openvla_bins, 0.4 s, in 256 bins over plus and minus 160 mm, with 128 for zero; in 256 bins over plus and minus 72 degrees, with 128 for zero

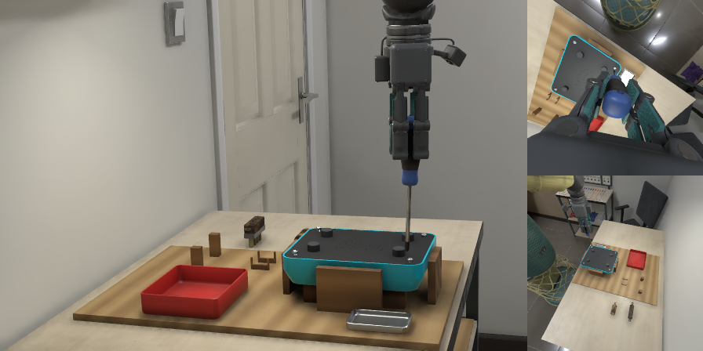R 212 -46 1252, 4 98 21, -5 21 -98, 31. Base. Camera 1339, -4 -98 -20

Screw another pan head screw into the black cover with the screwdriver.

128 126 128 124 40 109 0 128 128 128
